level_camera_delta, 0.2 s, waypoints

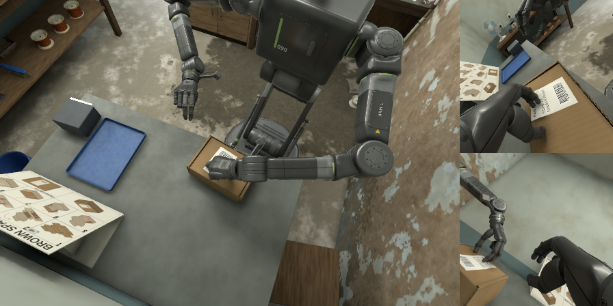R -116 730 469, -5 50 -87, -3 -87 -50, 30, tips 15 24 124, 24 69 125, 6 70 125, -10 40 66, -21 39 60. L 6 807 286, 0 100 -1, 90 -1 -45, 45, tips 10 -16 125, 24 -76 125, 7 -76 125, -10 -40 66, -21 -39 60. Base. Camera 900, 4 91 41, 100 -4 0

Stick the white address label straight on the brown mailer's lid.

R499501498500500500499t500501500i500500500m500500500r500500500l500500500 L503501495495503489505t501502500i500500500m499496503r500500500l500500500 B500500500
